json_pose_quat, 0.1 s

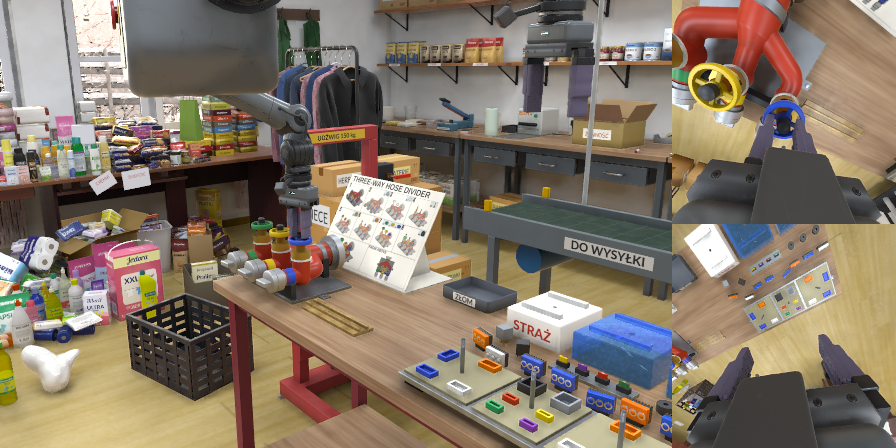R 529 -78 533, 0 0 -100, 0 -100 0, 94. L 316 617 179, 0 0 -100, 56 -83 0, 28. Base. Camera -109 -877 606, 32 91 -25, 94 -34 -2
{"right": {"position": [0.529, -0.078, 0.533], "rotation": [0.000, -1.000, 0.000, 0.000], "gripper": 0.094}, "left": {"position": [0.316, 0.617, 0.179], "rotation": [0.001, 0.956, 0.293, 0.000], "gripper": 0.028}, "base": [0.000, 0.000, 0.000]}

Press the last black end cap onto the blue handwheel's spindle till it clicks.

{"right": {"position": [0.529, -0.078, 0.532]}, "left": {"position": [0.317, 0.616, 0.191], "gripper": 0.068}}
